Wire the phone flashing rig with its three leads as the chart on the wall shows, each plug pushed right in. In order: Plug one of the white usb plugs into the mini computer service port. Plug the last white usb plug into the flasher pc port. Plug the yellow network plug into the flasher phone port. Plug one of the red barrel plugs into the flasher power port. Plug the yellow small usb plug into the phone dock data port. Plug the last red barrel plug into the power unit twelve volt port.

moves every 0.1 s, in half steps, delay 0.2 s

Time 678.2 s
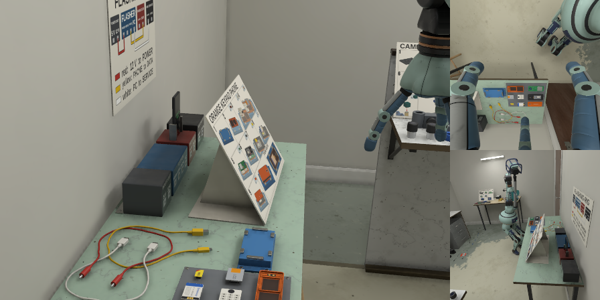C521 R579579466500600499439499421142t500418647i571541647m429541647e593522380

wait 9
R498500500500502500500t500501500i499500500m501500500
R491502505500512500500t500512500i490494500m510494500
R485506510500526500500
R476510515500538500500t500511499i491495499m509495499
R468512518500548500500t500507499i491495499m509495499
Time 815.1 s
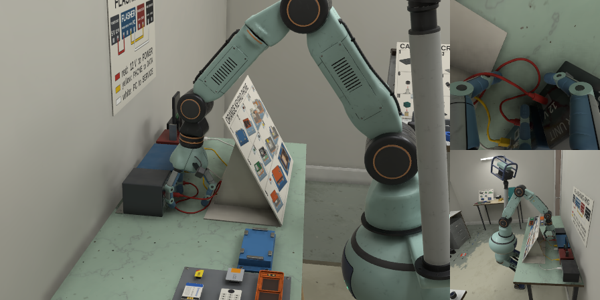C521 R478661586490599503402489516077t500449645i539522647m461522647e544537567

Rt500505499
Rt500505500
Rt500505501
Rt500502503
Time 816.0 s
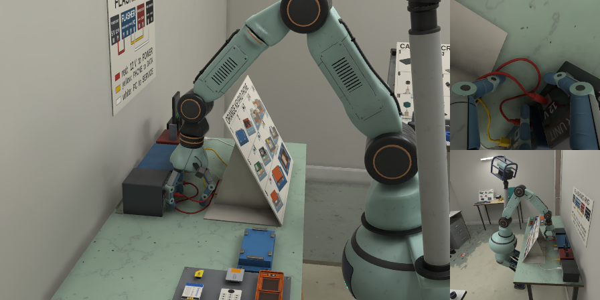C521 R478661586490599503402489516074t500455646i539522647m461522646e544537567

R504474498
R509454495500498498500
R517436492500492496500
R528430483501484494500
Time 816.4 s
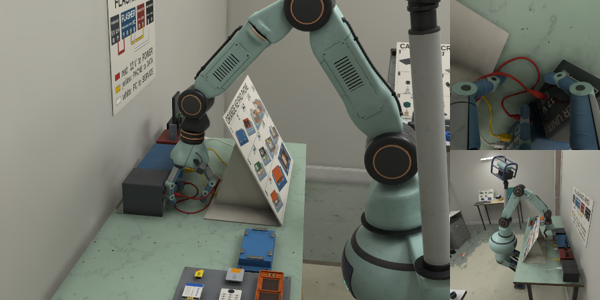C521 R479658586490599503402490516074t500455646i539522647m461522646e546536567

R543436473501474490500
R537446460500472486500t500499501
R512448449498478484500
R490452443495494487500
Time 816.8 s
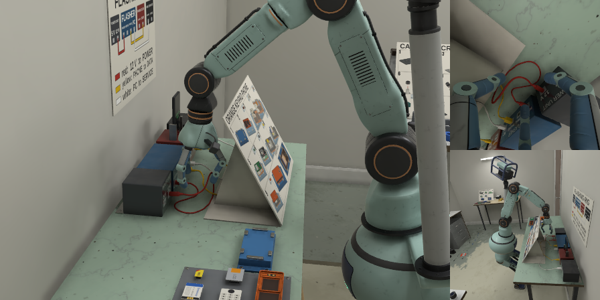C521 R486643581495600503400495501074t500455646i539522647m461522646e556530563

R483454440496514496500
R488458444498524500500
R496464449498524502500
R501470460498520502500
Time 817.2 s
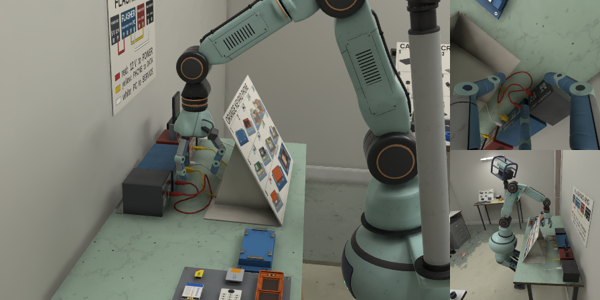C521 R484633568501600501400501502074t500455647i539522647m461522646e560528560

R501478470498514502500
R502486478498510500500
hold
hold
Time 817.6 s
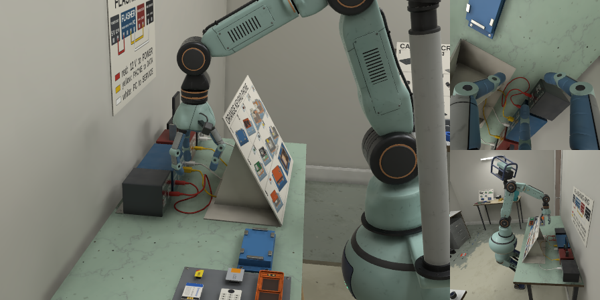C521 R485627560500600500401500516074t500455647i539522647m461522646e563527558

hold
hold
hold
hold
